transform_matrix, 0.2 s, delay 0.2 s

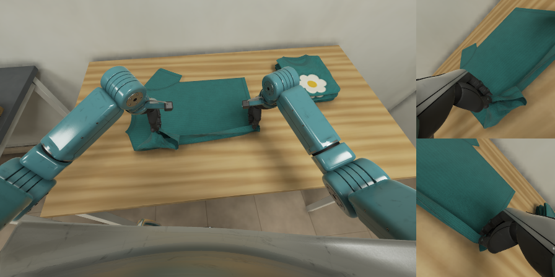R 511 -142 838, -37 -6 -93, 92 13 -37, 0, tips 16 44 122, 22 54 125, 5 52 123. L 445 185 893, -30 -4 -95, -94 -14 30, 0, tips 17 -50 121, 22 -57 126, 5 -42 119. Base. Camera 117 3 1401, 51 2 -86, 5 -100 0
right matrix: -0.146 0.919 -0.367 0.511 0.989 0.135 -0.056 -0.142 -0.002 -0.371 -0.929 0.838; gripper: 0.000; thumb: 0.016 0.044 0.122; index: 0.022 0.054 0.125; middle: 0.005 0.052 0.123
left matrix: 0.147 -0.944 -0.296 0.445 -0.989 -0.143 -0.037 0.185 -0.008 0.298 -0.954 0.893; gripper: 0.000; thumb: 0.017 -0.050 0.121; index: 0.022 -0.057 0.126; middle: 0.005 -0.042 0.119
base: 0.000 0.000 0.000

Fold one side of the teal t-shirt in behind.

right matrix: -0.146 0.917 -0.370 0.482 0.989 0.135 -0.057 -0.146 -0.002 -0.374 -0.927 0.837; thumb: 0.020 0.075 0.104; index: 0.019 0.028 0.111; middle: 0.005 0.042 0.118
left matrix: 0.147 -0.944 -0.296 0.445 -0.989 -0.143 -0.037 0.185 -0.008 0.299 -0.954 0.893; thumb: 0.020 -0.077 0.104; index: 0.019 -0.027 0.111; middle: 0.004 -0.042 0.119
base: 0.025 0.004 0.000
